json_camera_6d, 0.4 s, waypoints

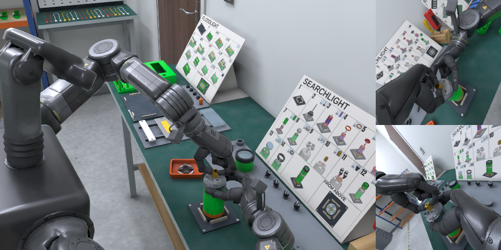R 74 153 929, -81 -6 59, 55 -44 71, 51, tips 16 15 125, 25 81 125, 6 80 125, -10 43 56, -22 41 51. L 70 128 924, 0 84 54, -99 -7 11, 4, tips 18 -34 106, 18 -60 107, 6 -45 63, -10 -43 56, -22 -42 51. Base. Camera 1533, 0 -85 -53
{"right": {"position": [0.074, 0.153, 0.929], "rotation": [-0.217, -0.894, -0.391, 0.550, -0.443, 0.708], "gripper": 0.051, "thumb": [0.016, 0.015, 0.125], "index": [0.025, 0.081, 0.125], "middle": [0.006, 0.080, 0.125], "ring": [-0.010, 0.043, 0.056], "little": [-0.022, 0.041, 0.051]}, "left": {"position": [0.070, 0.128, 0.924], "rotation": [-0.134, 0.532, -0.836, -0.991, -0.069, 0.114], "gripper": 0.004, "thumb": [0.018, -0.034, 0.106], "index": [0.018, -0.060, 0.107], "middle": [0.006, -0.045, 0.063], "ring": [-0.010, -0.043, 0.056], "little": [-0.022, -0.042, 0.051]}, "base": [0.000, 0.000, 0.000]}

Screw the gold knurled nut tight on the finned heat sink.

{"right": {"position": [0.076, 0.159, 0.933], "rotation": [-0.221, -0.896, -0.386, 0.553, -0.441, 0.707], "gripper": 0.036, "thumb": [0.013, 0.065, 0.104], "index": [0.022, 0.054, 0.120], "middle": [0.006, 0.057, 0.118], "ring": [-0.010, 0.044, 0.055], "little": [-0.021, 0.041, 0.051]}, "left": {"position": [0.070, 0.131, 0.922], "rotation": [-0.762, 0.351, -0.544, -0.647, -0.398, 0.650], "gripper": 0.000, "thumb": [0.018, -0.039, 0.104], "index": [0.020, -0.053, 0.104], "middle": [0.006, -0.045, 0.062], "ring": [-0.010, -0.044, 0.055], "little": [-0.021, -0.041, 0.051]}, "base": [0.000, 0.000, 0.000]}
